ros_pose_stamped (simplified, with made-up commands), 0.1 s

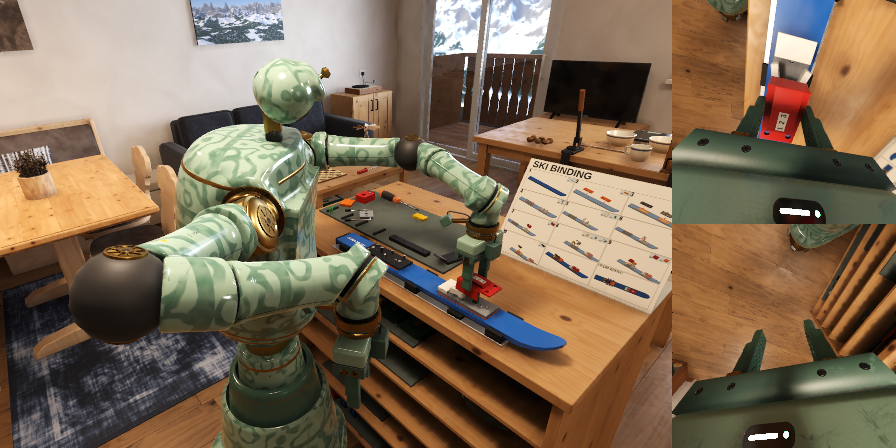R 282 -372 129, 0 0 -100, 17 98 0, 54. L 531 -19 102, -1 -1 -100, 72 70 -1, 49. Base. Camera 321 -848 653, -12 89 -44, 99 11 -4
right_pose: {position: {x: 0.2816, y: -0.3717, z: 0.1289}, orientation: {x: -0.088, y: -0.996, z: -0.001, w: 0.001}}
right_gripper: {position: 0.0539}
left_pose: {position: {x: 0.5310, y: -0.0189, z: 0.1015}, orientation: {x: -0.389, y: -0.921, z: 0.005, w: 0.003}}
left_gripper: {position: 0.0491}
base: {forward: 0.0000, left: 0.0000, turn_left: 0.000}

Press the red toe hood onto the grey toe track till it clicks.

right_pose: {position: {x: 0.2821, y: -0.3716, z: 0.1288}, orientation: {x: -0.088, y: -0.996, z: -0.001, w: 0.002}}
left_pose: {position: {x: 0.5305, y: -0.0195, z: 0.0980}, orientation: {x: -0.390, y: -0.921, z: 0.004, w: 0.004}}
left_gripper: {position: 0.0391}
base: {forward: -0.0001, left: 0.0000, turn_left: 0.000}
